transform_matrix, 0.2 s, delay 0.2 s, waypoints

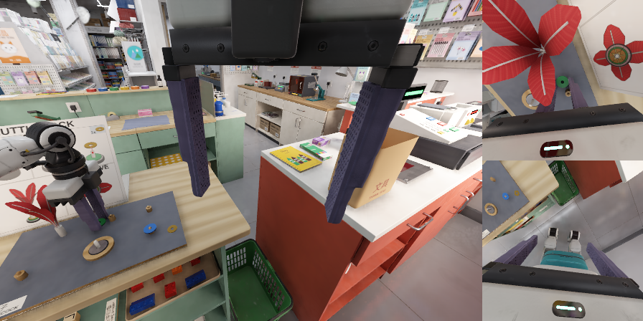R 302 41 310, 0 0 -100, 0 -100 0, 128. L 393 513 25, 0 0 -100, 91 42 0, 30. Base. Camera 157 23 432, 84 23 -50, 27 -96 0
right matrix: 1.000 0.000 0.000 0.302 0.000 -1.000 0.001 0.041 0.000 -0.001 -1.000 0.310; gripper: 0.128
left matrix: -0.423 0.906 -0.002 0.393 0.906 0.423 0.002 0.513 0.003 -0.001 -1.000 0.025; gripper: 0.030
base: 0.000 0.000 0.000

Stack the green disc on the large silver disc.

right matrix: 1.000 0.000 0.000 0.302 0.000 -1.000 0.000 0.041 0.000 0.000 -1.000 0.310
left matrix: -0.421 0.907 -0.002 0.393 0.907 0.421 0.002 0.514 0.003 -0.001 -1.000 0.024; gripper: 0.000
